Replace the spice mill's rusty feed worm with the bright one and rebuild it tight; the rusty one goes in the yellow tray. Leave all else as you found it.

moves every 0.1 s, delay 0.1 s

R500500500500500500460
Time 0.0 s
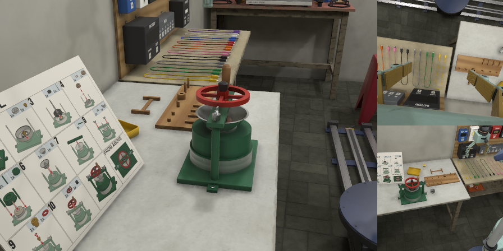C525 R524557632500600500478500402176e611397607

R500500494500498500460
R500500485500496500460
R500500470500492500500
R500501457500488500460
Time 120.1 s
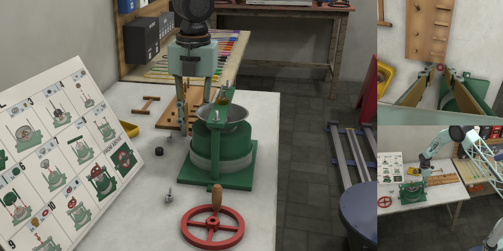C525 R505622508500600500598500479027e574445532

hold
hold
R501504500
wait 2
R501501500
R501498500500500500506
hold
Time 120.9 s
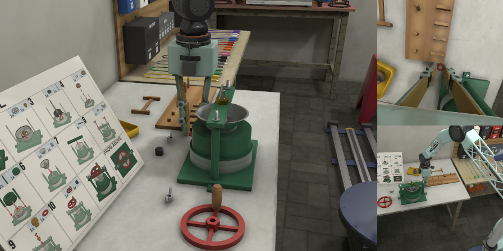C525 R505622508500600500598500479025e575445532

hold
hold
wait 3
R500502500
R500503500
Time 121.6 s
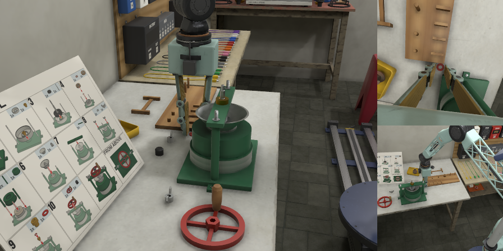C525 R505621508500600500598500479031e575445532

R500503500
hold
hold
R500501500500500500496
hold
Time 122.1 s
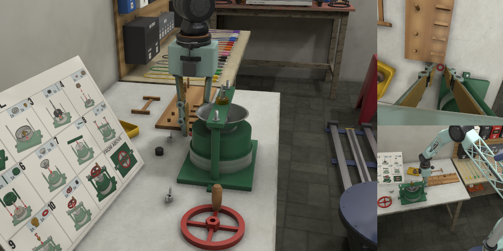C525 R505622508500600500598500479031e574445532

hold
hold
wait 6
R500497500
R500493500
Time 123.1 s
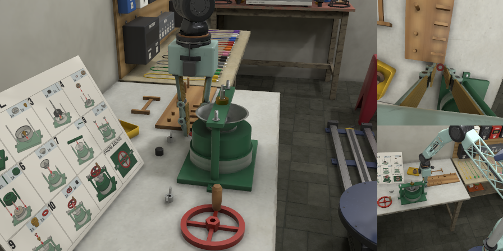C525 R505622508500600500598500479027e574445532

R500491500
R500494500
hold
R500499500
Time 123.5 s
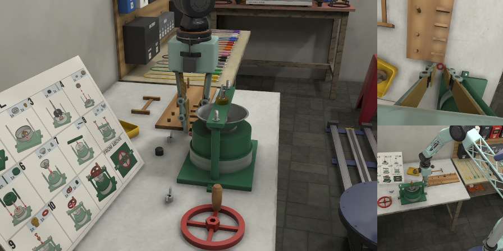C525 R505619508500600500598500479027e576443533

hold
hold
R500504500
R500508501
R500509501
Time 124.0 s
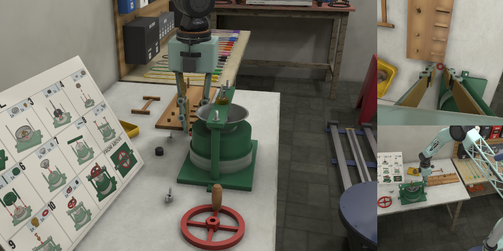C525 R505620508500600500598500479027e575444533

R500506501
R500503500
R500503500
R502503499
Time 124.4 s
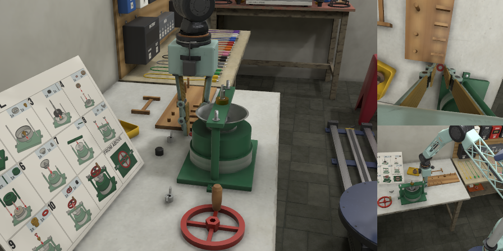C525 R505622508500600500598500479027e574445532

R503503499
R506503499
R509503499500497500500
R511503499500491500500
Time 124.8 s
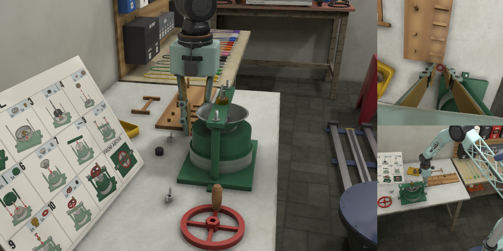C525 R506622508500600500598500479027e575445532

R511502499500485500500
R512502500500482499500
R511502501500480499500
R511503502500480499500
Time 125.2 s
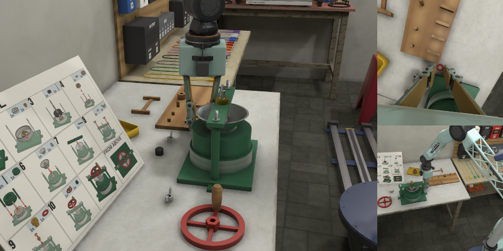C525 R511622508499600500600501504027e577442532

R512503502500480499500
R511503503500480499500
R512503504500480499500
R511503505500480499500
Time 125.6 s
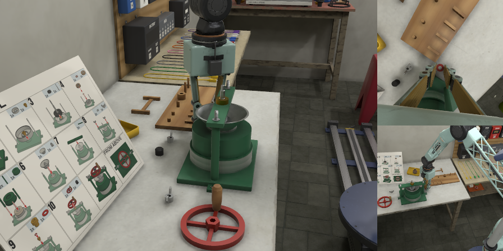C525 R515622509499600500596501529027e578440532

R510503505500481499500
R510503506500481499500
R510502506501480499500
R509502507501480499500
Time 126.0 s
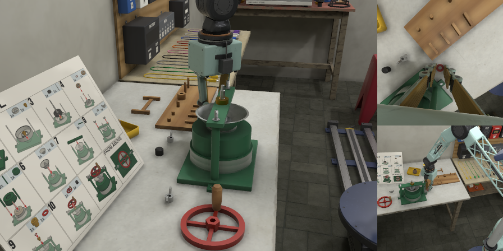C525 R519622511499600499582501557027e579437533

R508503507501481499500
R507503508500482499500
R507503508500484499500
R506503508501490499500
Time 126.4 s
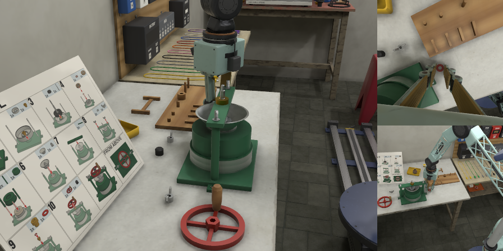C525 R522622514499600499567501574027e580436534

R505503506
R503503504
R502503502500500499500
hold
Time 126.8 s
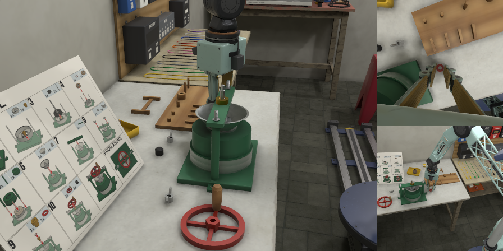C525 R523622516499600500562501578027e580435535

hold
hold
hold
R506502508
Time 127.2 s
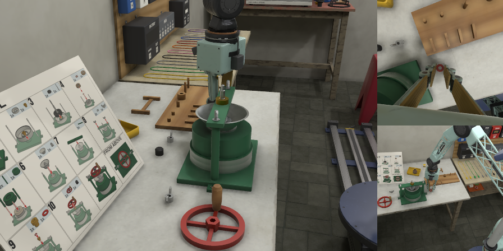C525 R523622516500600499562501578027e580435535

R513502517
R520503526
R523503529
R525503531
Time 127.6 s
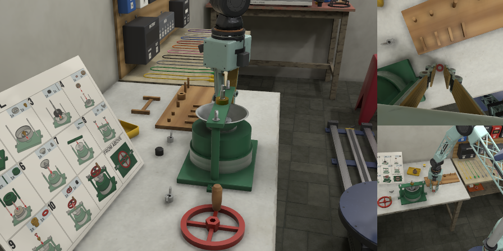C525 R529622523499600499562502578027e581433539

R524503532
R525503531
R525503531
R525503531
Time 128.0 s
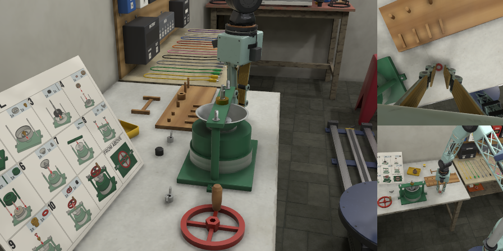C525 R539622536499600498562502578027e582428546

R524503531
R524503531
R524503530
R524504531
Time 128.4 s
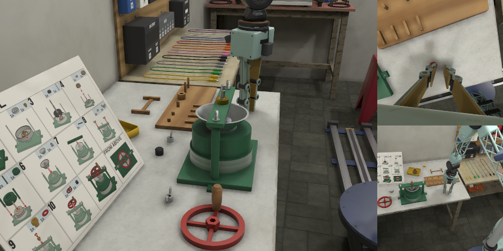C525 R549622548498600498562502578027e583424555

R524503530
R525503530
R524503530
R524501531
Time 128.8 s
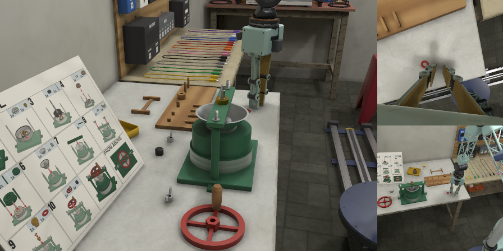C525 R560622562499600499562502578026e583422566

R524501531
R524502530
R524502529501500499500
R521501525
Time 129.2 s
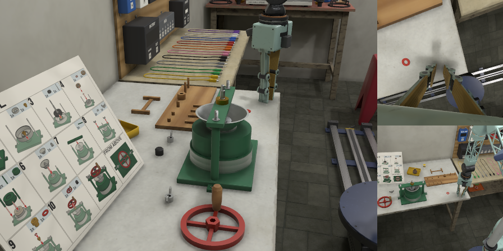C525 R570622575499600500562501578027e584420576

R516501519
R511502512
R506502507
hold
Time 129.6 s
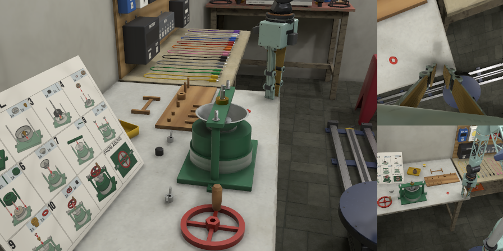C525 R575622581499600500562500578027e584420580

hold
hold
R499493499
R497487496500500500513
